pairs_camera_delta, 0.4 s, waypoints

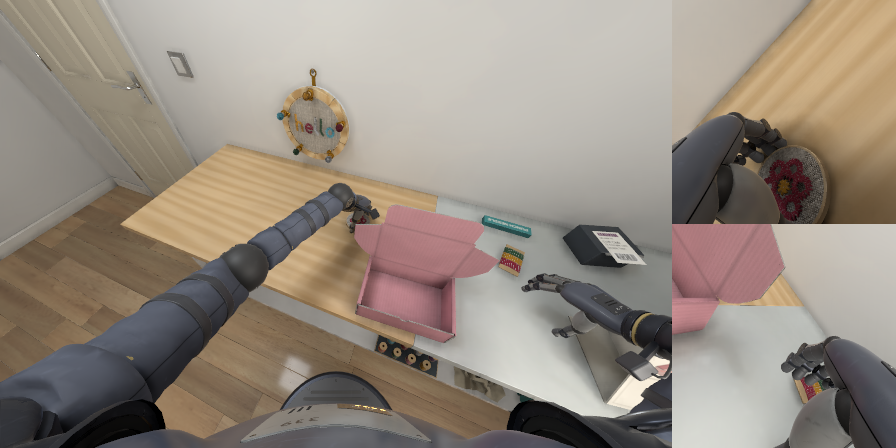R 472 193 509, -4 50 86, -23 -85 48, 82, tips 15 -2 124, 21 95 126, 4 95 125, -12 96 121, -28 95 107. L 87 -13 817, 1 63 77, -59 63 -51, 86, tips 15 6 124, 21 -95 126, 4 -95 125, -12 -94 121, -28 -94 107. Base. Head 0 50. Camera 632, 0 -64 -77

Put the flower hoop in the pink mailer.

R: position x=+0 y=+0 z=+0 grip=+1 index index_x=+0 index_y=+0 index_z=+0 middle middle_x=+0 middle_y=+0 middle_z=+0 ring ring_x=+0 ring_y=+0 ring_z=+0 little little_x=+0 little_y=+2 little_z=+0 | L: position x=+0 y=+0 z=+0 grip=-16 thumb thumb_x=+0 thumb_y=-14 thumb_z=+2 index index_x=+0 index_y=+4 index_z=+1 middle middle_x=+0 middle_y=+3 middle_z=+0 ring ring_x=+0 ring_y=+4 ring_z=+0 little little_x=+0 little_y=+2 little_z=+1 | base forward=+0 left=+0 turn_left=+0.0 | head pan=+0.1 tilt=+0.0
